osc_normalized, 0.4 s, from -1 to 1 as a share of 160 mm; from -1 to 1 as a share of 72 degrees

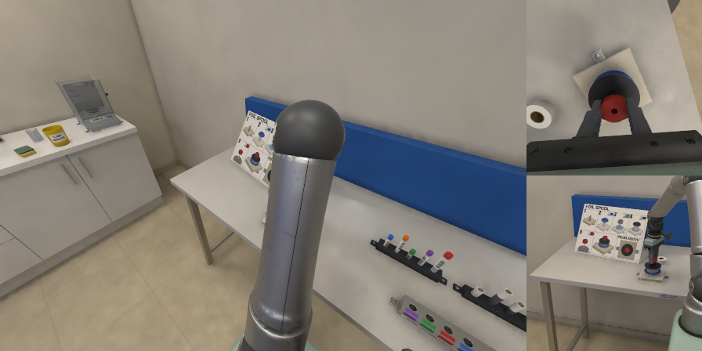R 286 -384 93, 0 0 -100, 36 93 0, 34. Base. Camera -12 85 668, 51 -60 -61, -76 -65 0

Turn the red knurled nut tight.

[-0.001, -0.007, 0.000, 0.000, 0.001, -0.666, 1.00, 0.000, 0.000, 0.000]
